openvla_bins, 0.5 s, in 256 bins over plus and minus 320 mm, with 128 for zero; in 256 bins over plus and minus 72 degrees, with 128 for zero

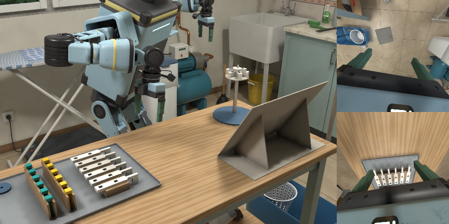R -72 8 1352, -8 96 27, 69 25 -68, 110. L 216 -438 2194, 1 91 42, -41 -38 83, 110. Base. Camera 770, 0 -91 -42

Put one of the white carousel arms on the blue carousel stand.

115 131 123 119 190 147 255 128 128 128 128 128 128 255 128 128 128
